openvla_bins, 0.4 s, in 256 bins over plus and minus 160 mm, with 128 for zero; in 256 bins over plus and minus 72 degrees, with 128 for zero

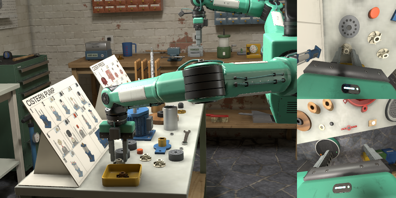R 257 -292 2100, 4 97 22, 18 -23 96, 110. L -98 195 1372, 4 97 22, 98 0 -18, 32. Base. Camera 521, -4 -97 -23

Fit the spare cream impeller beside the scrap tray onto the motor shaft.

128 128 128 128 128 128 255 128 129 129 128 128 128 0 128 128 128
